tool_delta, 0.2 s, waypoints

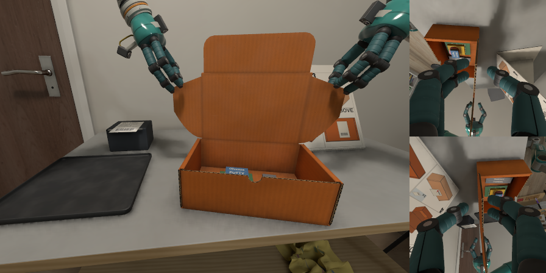R 273 13 374, -50 86 7, -15 -1 -99, 29, tips 0 -23 145, 12 23 146, -12 23 146. L -65 15 426, 49 87 -8, 16 0 99, 28, tips 0 24 145, 12 -21 147, -12 -22 147. Base. Head 10 19. Camera 229, 0 32 95, 100 0 0

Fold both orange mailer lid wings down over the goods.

R500500516500500500493t500504499i500497500m500497500 L499500518500500500494t500497500i500501500m500502500
